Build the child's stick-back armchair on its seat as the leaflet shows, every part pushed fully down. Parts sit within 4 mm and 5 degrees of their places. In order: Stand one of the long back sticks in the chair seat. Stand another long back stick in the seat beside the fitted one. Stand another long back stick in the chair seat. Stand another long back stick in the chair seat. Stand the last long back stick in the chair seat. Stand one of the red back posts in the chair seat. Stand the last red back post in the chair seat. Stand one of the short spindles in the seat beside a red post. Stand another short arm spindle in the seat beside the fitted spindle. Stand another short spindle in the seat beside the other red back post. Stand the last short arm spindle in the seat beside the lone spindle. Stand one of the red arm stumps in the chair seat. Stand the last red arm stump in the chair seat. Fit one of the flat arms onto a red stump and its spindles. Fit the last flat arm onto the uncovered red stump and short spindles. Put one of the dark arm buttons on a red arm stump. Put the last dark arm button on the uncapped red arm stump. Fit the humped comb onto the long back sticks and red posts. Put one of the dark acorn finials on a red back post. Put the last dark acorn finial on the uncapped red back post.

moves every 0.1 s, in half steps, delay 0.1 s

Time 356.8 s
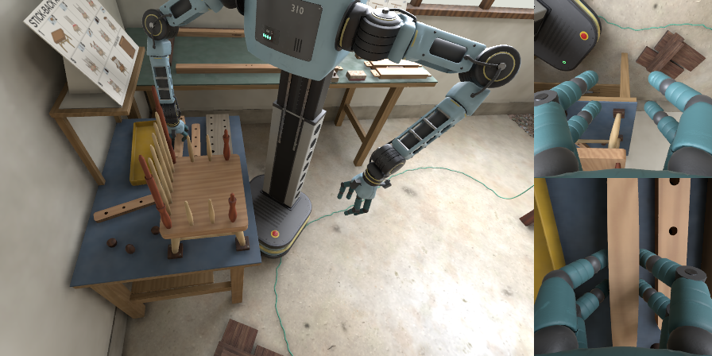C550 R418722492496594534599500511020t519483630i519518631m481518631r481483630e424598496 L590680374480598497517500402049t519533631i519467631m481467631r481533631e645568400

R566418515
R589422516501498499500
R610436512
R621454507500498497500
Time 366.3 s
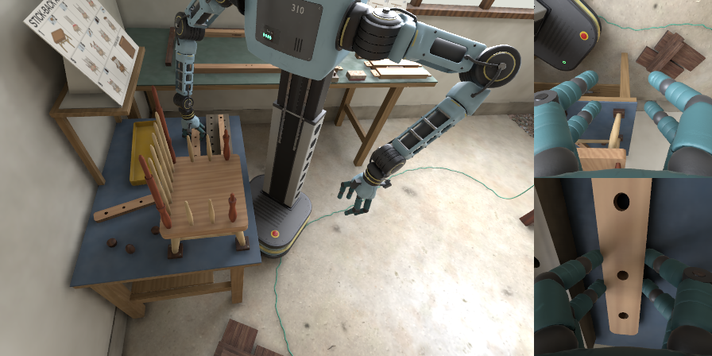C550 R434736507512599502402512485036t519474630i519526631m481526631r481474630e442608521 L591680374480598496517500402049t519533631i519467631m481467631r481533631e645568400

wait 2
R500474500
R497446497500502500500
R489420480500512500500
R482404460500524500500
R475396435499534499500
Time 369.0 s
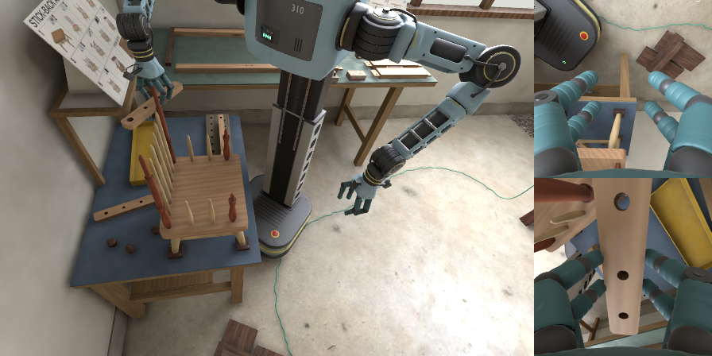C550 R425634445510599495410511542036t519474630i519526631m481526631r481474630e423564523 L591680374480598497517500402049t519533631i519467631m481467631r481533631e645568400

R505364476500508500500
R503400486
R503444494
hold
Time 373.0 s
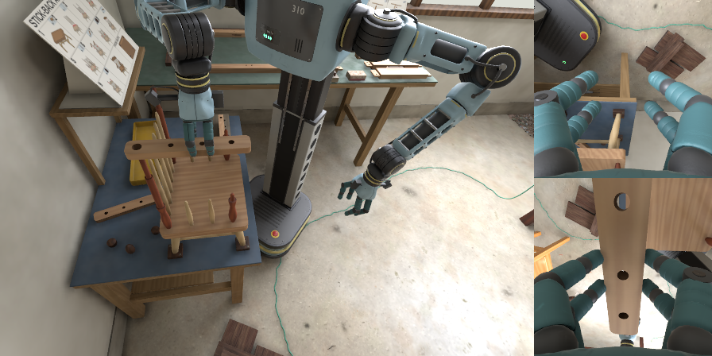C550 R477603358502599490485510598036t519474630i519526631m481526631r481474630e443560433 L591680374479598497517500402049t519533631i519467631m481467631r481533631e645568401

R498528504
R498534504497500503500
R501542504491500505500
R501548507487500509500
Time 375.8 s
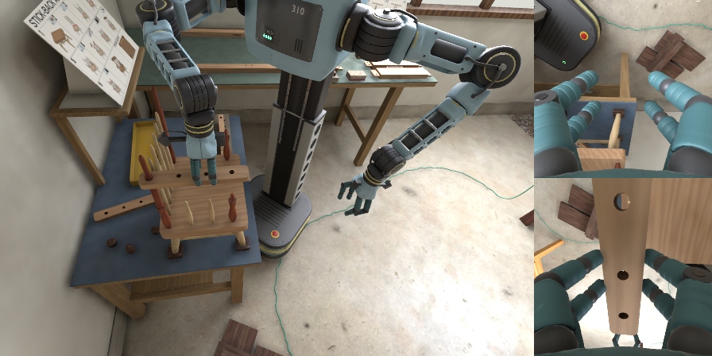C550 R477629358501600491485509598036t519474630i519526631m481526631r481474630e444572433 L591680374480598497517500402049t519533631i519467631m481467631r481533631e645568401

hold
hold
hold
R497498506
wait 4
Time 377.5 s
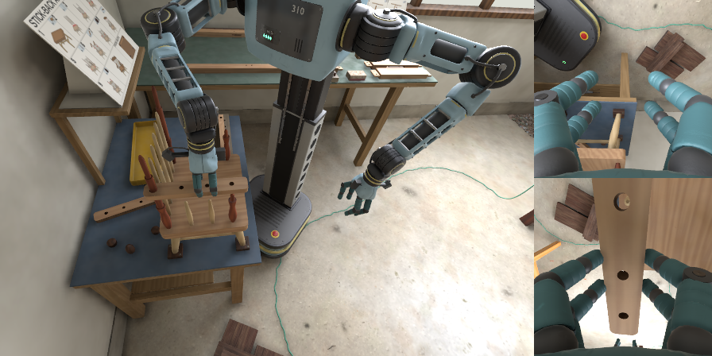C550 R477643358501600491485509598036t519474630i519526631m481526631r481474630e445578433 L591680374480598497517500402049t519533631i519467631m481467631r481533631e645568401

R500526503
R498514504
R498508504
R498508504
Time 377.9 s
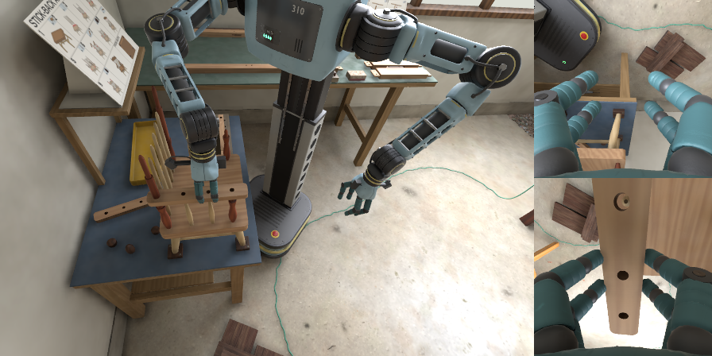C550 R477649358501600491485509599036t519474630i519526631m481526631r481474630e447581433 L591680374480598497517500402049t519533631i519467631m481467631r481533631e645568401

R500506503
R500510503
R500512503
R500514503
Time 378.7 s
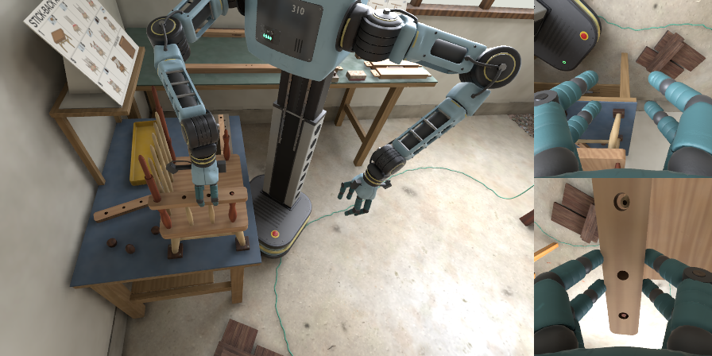C550 R477653358501600491485509598036t519474630i519526631m481526631r481474630e448582433 L591680374480598497517500402049t519533631i519467631m481467631r481533631e645568401

R500508503
R500506503
R498506504
R498506504
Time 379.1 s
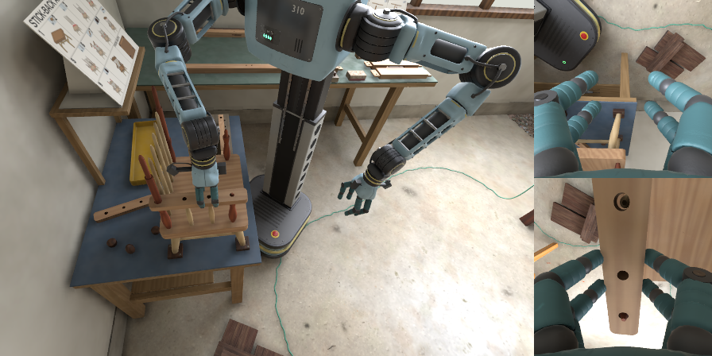C550 R477655358501600491485509598036t519474630i519526631m481526631r481474630e448583433 L591680374480598497517500402049t519533631i519467631m481467631r481533631e645568401

R498506504
R500508503
R500508503
hold
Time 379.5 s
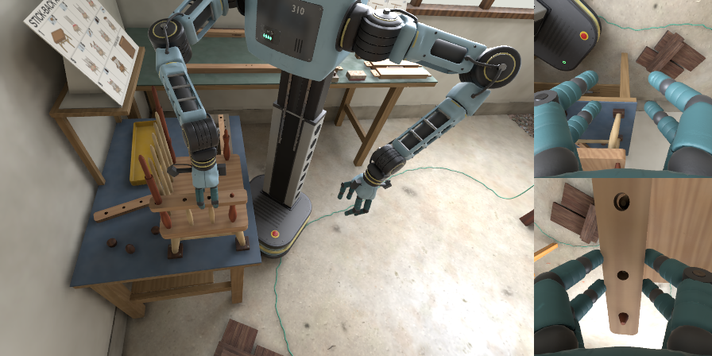C550 R477656358501600491485509598036t519474630i519526631m481526631r481474630e448584433 L591680374480598497517500402049t519533631i519467631m481467631r481533631e645568401

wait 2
Rt500511497i500480494m500481494r500518495
R500502503t500500501i500501500m500501500r500500501
Rt500498500i500502500m500502500r500498500
Rt500496500i500504500m500504500r500496500
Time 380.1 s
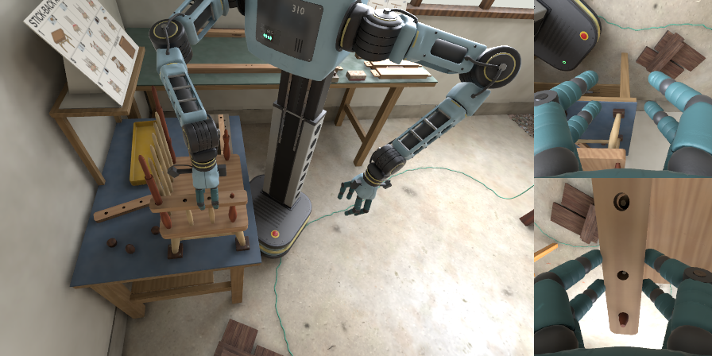C550 R477656358501600491485509598039t519473630i519528631m481528631r481473631e449584433 L591680374479598497517500402049t519533631i519467631m481467631r481533631e645568401

Rt500490500i500511500m500510500r500490500
Rt500489500i500511500m500510500r500489500
Rt500493501i500507500m500507500r500492500
hold
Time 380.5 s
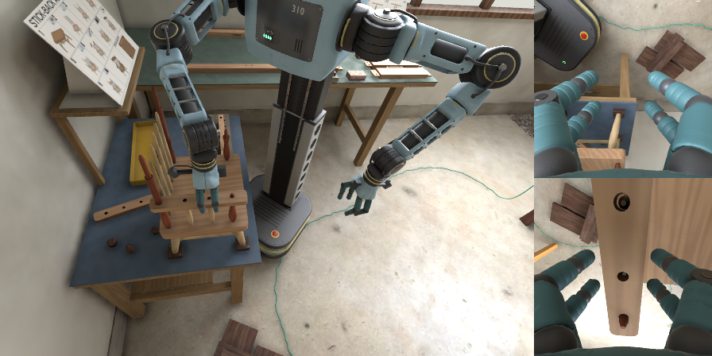C550 R477657358501600491485509598058t519463630i519537631m481537631r481464631e449584433 L591680374480598497517500402049t519533631i519467631m481467631r481533631e645568401

Rr500499500
hold
R498484504
R498460504
R495436518
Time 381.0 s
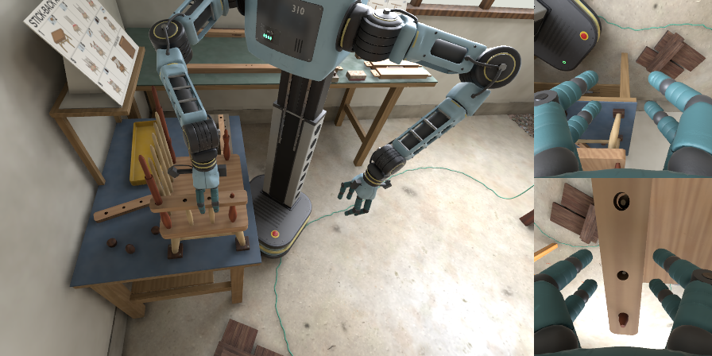C550 R477656358501600491485509598060t519462631i519538631m481538631r481462631e449584433 L591680374480598497517500402049t519533631i519467631m481467631r481533631e645568401

R487422539500502500500
R482418563500512500500
R476420577503526500500
R472424584503538500500
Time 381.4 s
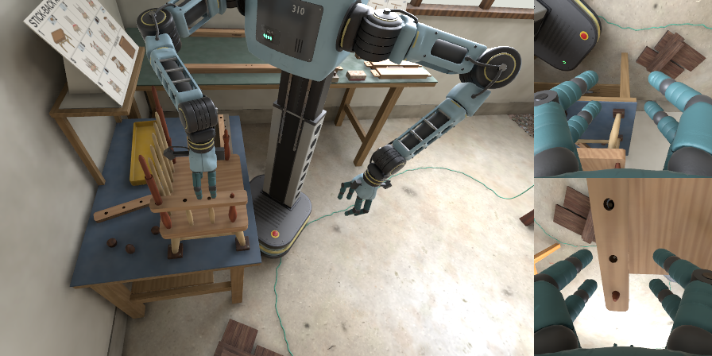C550 R475644364501599490489510599060t519462631i519538631m481538631r481462631e441579436 L591680374479598497517500401049t519533631i519467631m481467631r481533631e645568401

R470426585504546499500
R470428585504548499500
R470430585504548499500
R470430585504548499500
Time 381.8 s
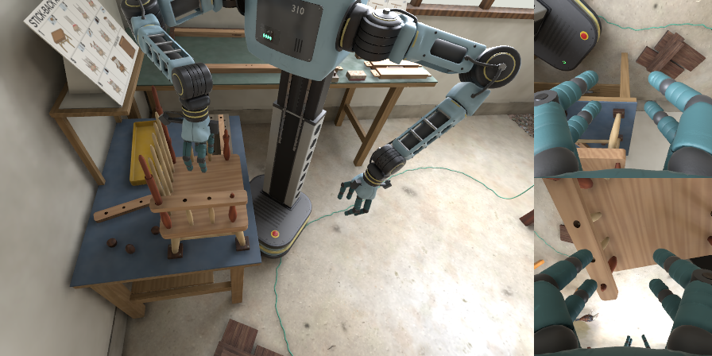C550 R470632377499600491513509599060t519462631i519538631m481538631r481462631e430574446 L591680374479598497517500402049t519533631i519467631m481467631r481533631e645568401

R467430585504550499500
R464430585504550499500
R463432586504550499500
R462434588504548499500
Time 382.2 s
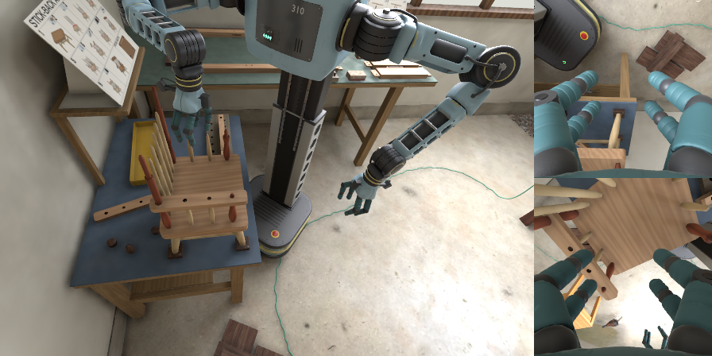C550 R465621391497600492540509591060t519462631i519538631m481538631r481462631e423570456 L591680374479598497517500402049t519533631i519467631m481467631r481533631e645568401

R460436586504548499500
R459438588504548499500
R456440588504550499500
R452446589504550499500
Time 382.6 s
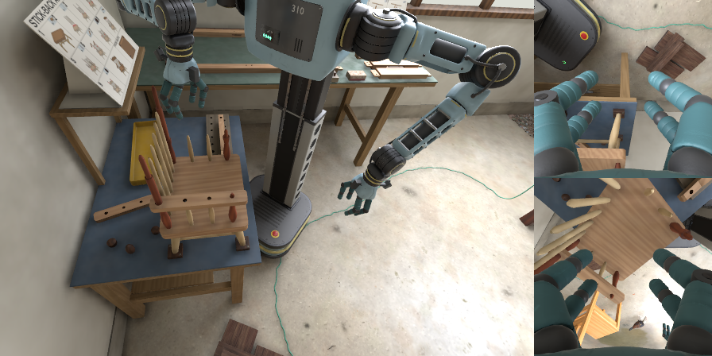C550 R458610404496600494563507577060t519462631i519538631m481538631r481462631e417566468 L591680374479598497517500402049t519533631i519467631m481467631r481533631e645568401

R447452590504550499500
R444460593504548499500
R440468594504548499500
R440476594503550497500
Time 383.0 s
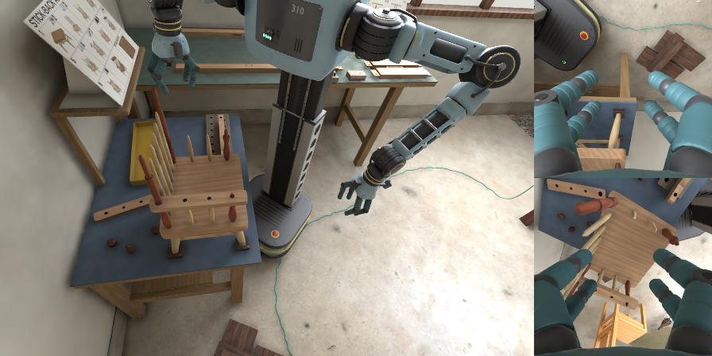C550 R450603419495600496582506557060t519462631i519538631m481538631r481462631e414563483 L591680374479598497517500402049t519533631i519467631m481467631r481533631e645568401

R440484597503550497500
R441490598501550499500
R443496600501548499500
R446498594503540500500
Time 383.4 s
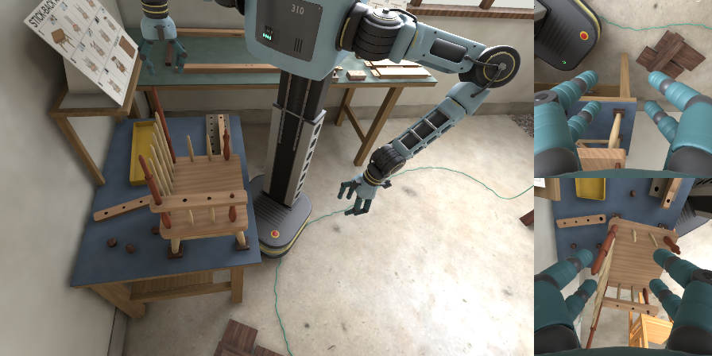C550 R440600434496600497594505533060t519462631i519538631m481538631r481462631e415562503 L591680374479598497517500402049t519533631i519467631m481467631r481533631e645568401

R453500585503528500500
R465500565503516500500
R482500539
R492500518
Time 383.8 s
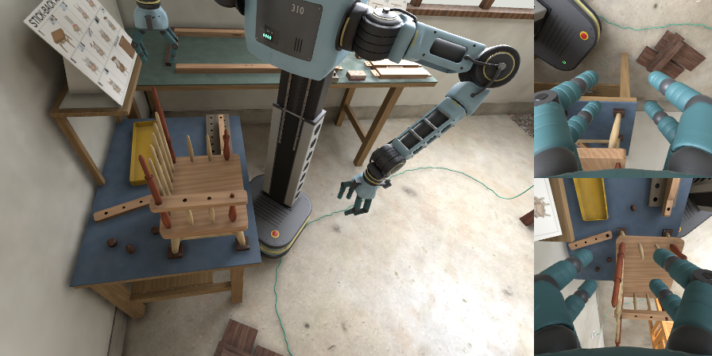C550 R432600447496600499598505518060t519462631i519538631m481538631r481462631e421561520 L591680374479598497517500402049t519533631i519467631m481467631r481533631e645568401

hold
hold
hold
hold
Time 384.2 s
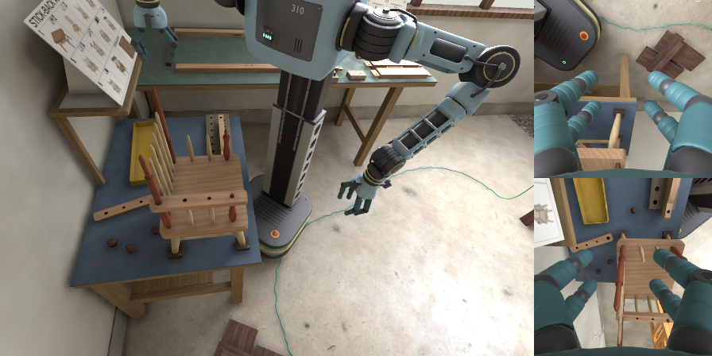C550 R432600448496600499598504517060t519462631i519538631m481538631r481462631e423561522 L591680374480598497517500402049t519533631i519467631m481467631r481533631e645568401

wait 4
R501502501 L501502501
R501510501e500510500 L501510501e500508497
R501520501e500522500 L501520501e499520499
R501534501e500536500 L500534500e500536500
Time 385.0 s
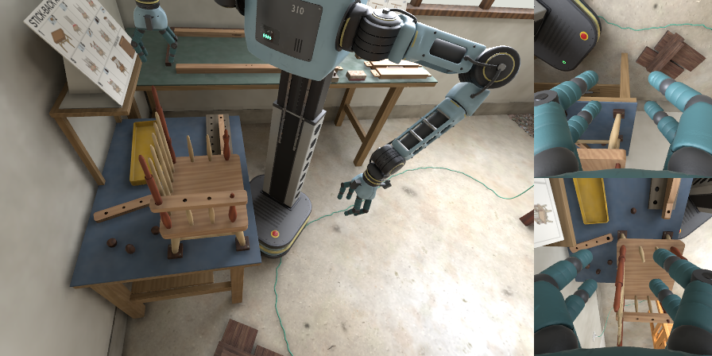C550 R432601448496600499598504517060t519462631i519538631m481538631r481462631e422561522 L591681374480598497517500401049t519533631i519467631m481467631r481533631e645568400

R501546501e500546500 L499546501e499546499
R501560501e501552501 L499560501e497556491
R501564501e501556501 L500564503e496556487
R501564501e501556501 L500564500e496556487
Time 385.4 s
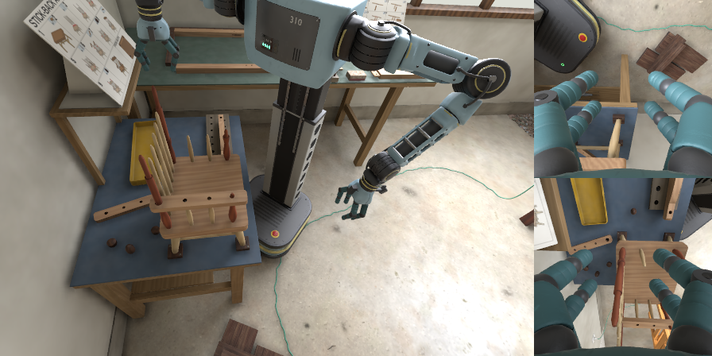C550 R432609448496600499598504517060t519462631i519538631m481538631r481462631e423568522 L591689374480598497517500402049t519533631i519467631m481467631r481533631e644575400

R501558501e501556501 L501560501e499554493
R501556501e501556501 L501556501e499556496
R500552503e500556500 L501552501e501556504
R500554503e500556500 L500552503e501556504
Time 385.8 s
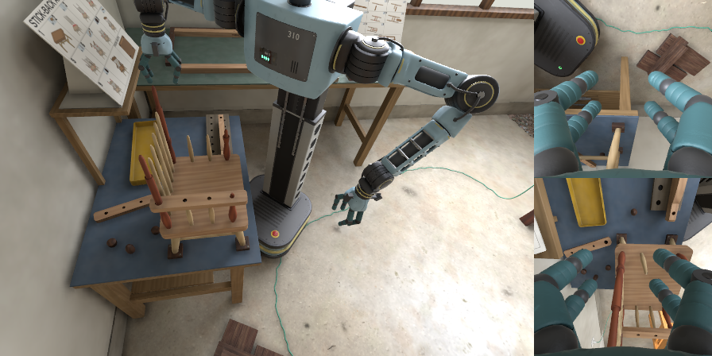C550 R432619448496600499598504517060t519462631i519538631m481538631r481462631e423577522 L591699374480598497517500402049t519533631i519467631m481467631r481533631e644584398

R500554503e500556500 L499554501e501556501
R501556501e500556500 L500556500e500556497
R500554500e500556500 L500554500e501556501
R500554500e500556500 L501554501e500556503
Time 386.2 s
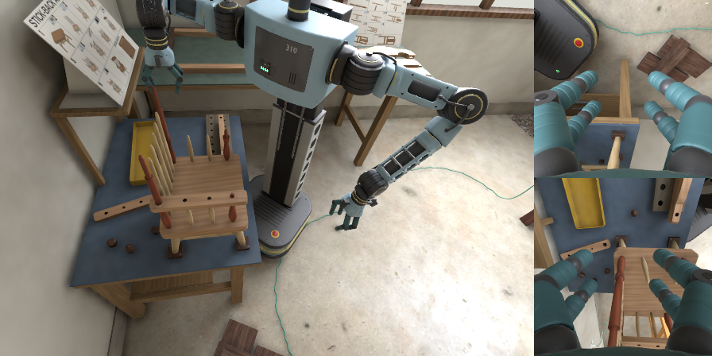C550 R432628448496600499598504517060t519462631i519538631m481538631r481462631e423586522 L591708374480598497517500402049t519533631i519467631m481467631r481533631e644593398

R501554501e500556500 L501554501e500556503
R501554501e500556500 L501554501e500556503
R501556501e500556500 L501556501e499556499
R501556501e500556500 L500556500e499556499
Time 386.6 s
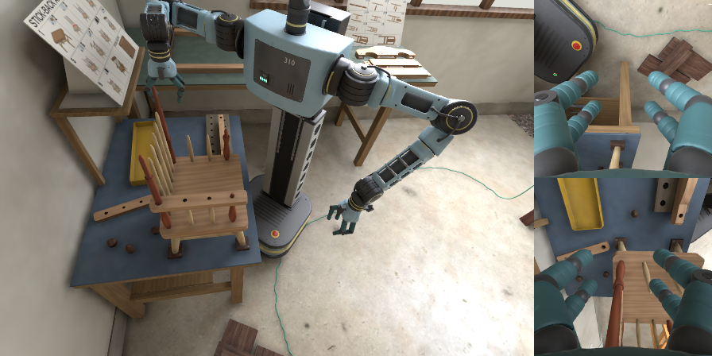C550 R432637448496600499598504517060t519462631i519538631m481538631r481462631e423595522 L591717374480598497517500402049t519533631i519467631m481467631r481533631e644602398

R500556503e501556501 L500556503e500556497
R500554503e501556501 L499554501e500556503
R500552503e500556500 L500552503e501556504
R501548501e499556499 L500548500e504556510
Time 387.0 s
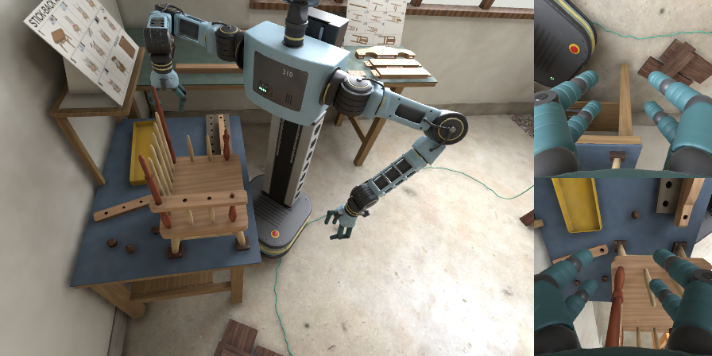C550 R432646448496600499598504517060t519462631i519538631m481538631r481462631e423605522 L591726374480598497517500401049t519533631i519467631m481467631r481533631e644611398

R500538500e497550497 L501538501e505548514
R500526500e499536499 L501526501e505534512
hold
hold
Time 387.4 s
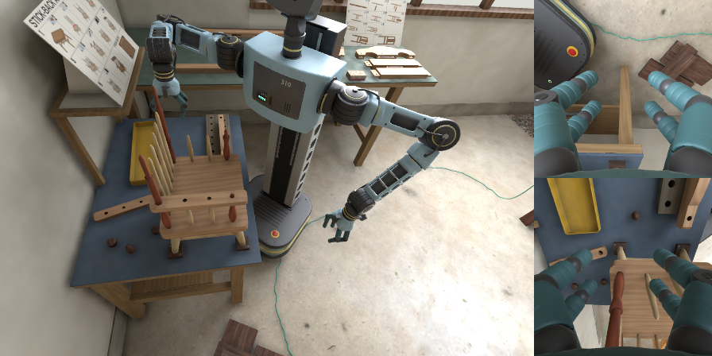C550 R432652448496600499598504517060t519462631i519538631m481538631r481462631e422613522 L591732374480598497517500401049t519533631i519467631m481467631r481533631e645619400

R501502501 L500502500
hold
hold
hold
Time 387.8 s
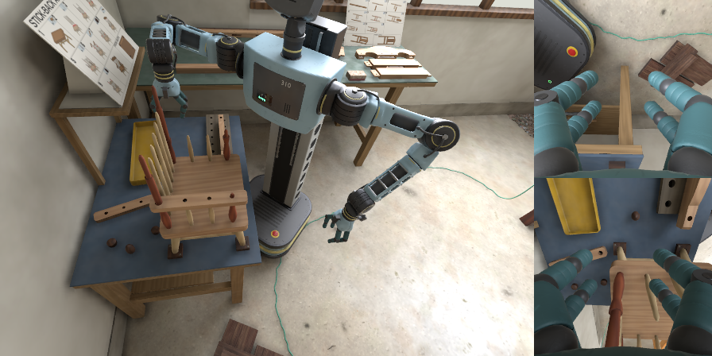C550 R432652448496600499598504517060t519462631i519538631m481538631r481462631e422614522 L591733374480598497517500402049t519533631i519467631m481467631r481533631e645620400

R501502501
R500508503e501508501 L501508501e500508500
R500518503e501520501 L501518501e500520500
R500532503e501534501 L501532501e500534500
R500546500e500546500 L500544500e500546500
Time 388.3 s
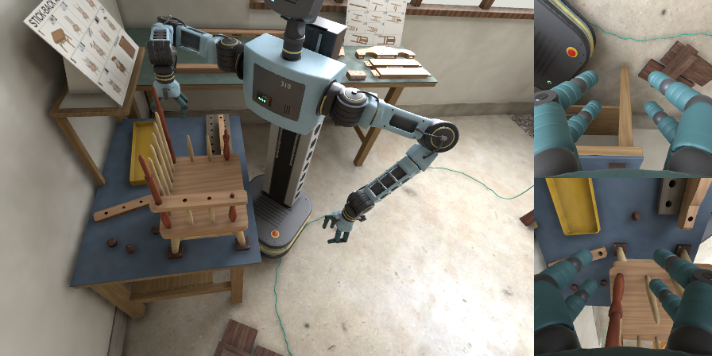C550 R432654448496600499598504517060t519462631i519538631m481538631r481462631e422615522 L591734374480598497517500401049t519533631i519467631m481467631r481533631e645621400

R500558500e500552500 L500558500e499556496
R500566500e501556501 L500566500e496560487
R501564501e503556503 L500566500e495558486
R501560501e501556501 L501560501e496556490
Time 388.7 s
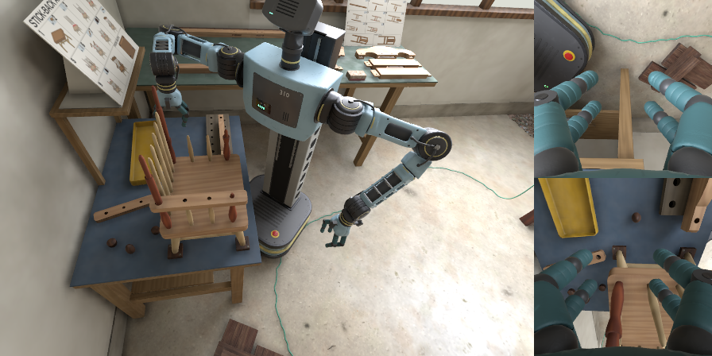C550 R432664448496600499598504517060t519462631i519538631m481538631r481462631e422622522 L591744374479598496517500402049t519533631i519467631m481467631r481533631e644629399

R501556501e501556501 L500556503e499554496
R501556501e500556500 L500556503e499556499
R501554501e500556500 L499554501e501558504
R501554501e500556500 L500554500e501558504
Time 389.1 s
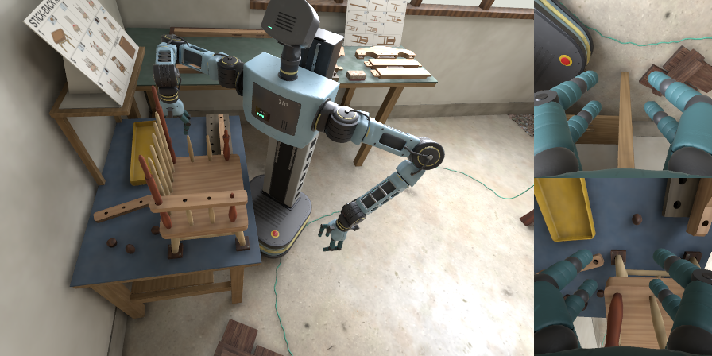C550 R432673448496600499598504517060t519462631i519538631m481538631r481462631e423632522 L591753375480598497517500402049t519533631i519467631m481467631r481533631e644638398

R501556501e500556500 L501556501e500556500
R500556503e501556501 L501556501e499554496
R500554503e500556500 L501554501e501556501
R500556500e500556500 L500556500e500556500
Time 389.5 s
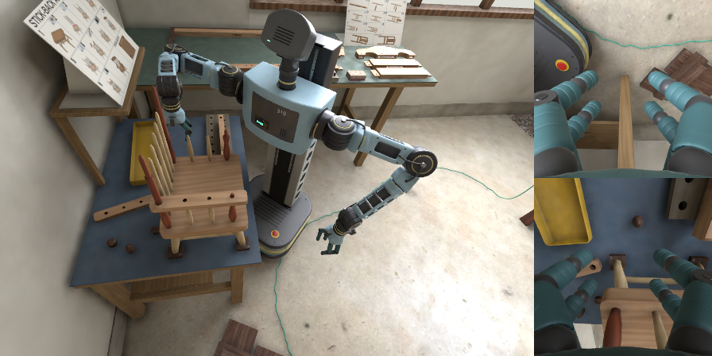C550 R432682448496600499598504517060t519462631i519538631m481538631r481462631e423641522 L591763374480598497517500402049t519533631i519467631m481467631r481533631e644648398

R500556500e500556500 L500556500e500558500
R500556500e500556500 L500556500e501556501
R501554501e500556500 L500554500e501556504
R501554501e501556501 L501554501e501556501
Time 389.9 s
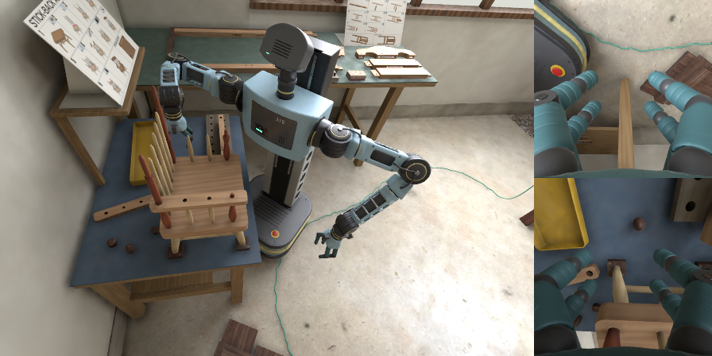C550 R432692448496600499598504517060t519462631i519538631m481538631r481462631e423650522 L591772374480598497517500402049t519533631i519467631m481467631r481533631e644657398

R501554501e500556500 L501554501e501556501
R501554501e500556500 L501554501e501556504
R500548500e500556500 L499548501e503556509
R500540503e499552499 L499540501e505550514
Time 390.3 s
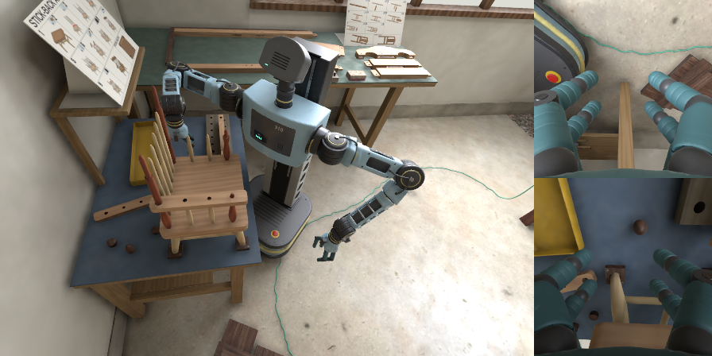C550 R432701448496600499598504517060t519462631i519538631m481538631r481462631e423659522 L591781374480598497517500402049t519533631i519467631m481467631r481533631e644666399

R499528501e499538499 L500528500e504534510
hold
hold
hold
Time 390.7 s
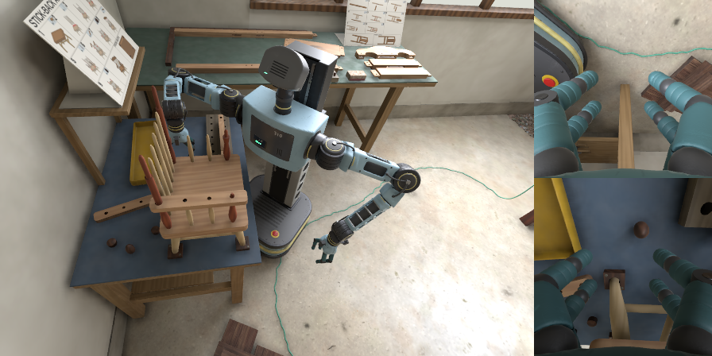C550 R432705448496600499598504517060t519462631i519538631m481538631r481462631e422666522 L591785374480598497517500402049t519533631i519467631m481467631r481533631e645673400

R479520492499516499500
R455540484499532499500
R423564476500550497500
R401574470500560497500
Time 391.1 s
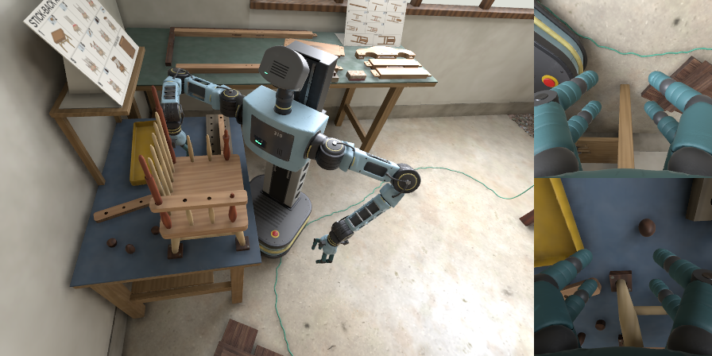C550 R428708446496600500600504507060t519462631i519538631m481538631r481462631e422666522 L591785374480598497517500402049t519533631i519467631m481467631r481533631e645673400

R384572466500566500500
R375564460500570500500
R373548446499570501500
R378534431499572501500
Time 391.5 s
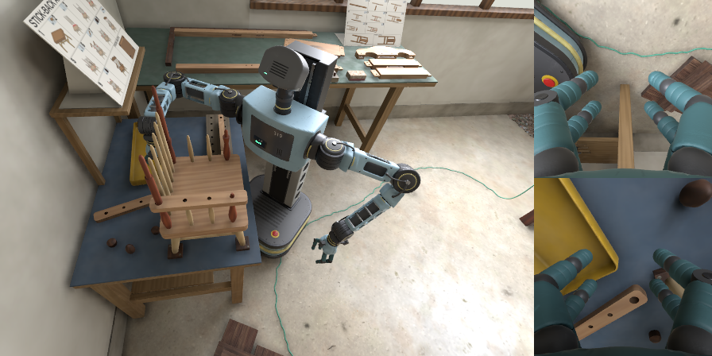C550 R409720440499600501596501471060t519462631i519538631m481538631r481462631e420668516 L591785374480598497517500402049t519533631i519467631m481467631r481533631e645673400

R389522410499570501500
R403512393499572501500
R418508380497570503500
R431504370497570503500
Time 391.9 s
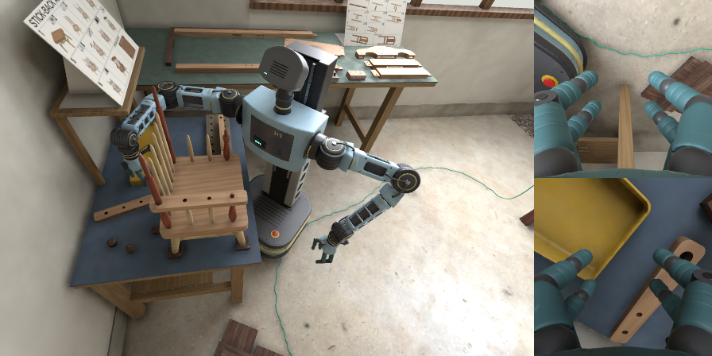C550 R391723426501600502577500436060t519462631i519538631m481538631r481462631e415671500 L591785374480598497517500402049t519533631i519467631m481467631r481533631e645673400

R444504366497564503500
R457506368497556503500
R471518396497536503500
R484526430
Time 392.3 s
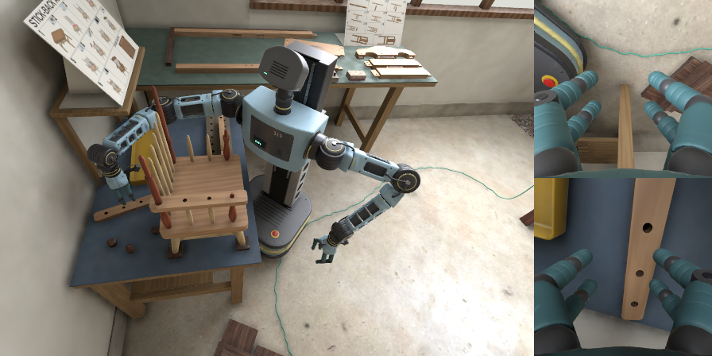C550 R382725404502600501550500413060t519462631i519538631m481538631r481462631e415672475 L591785374480598497517500402049t519533631i519467631m481467631r481533631e645673400

R493524466498506504500 L500498503
R496514484498502504500 L500498503
hold
hold
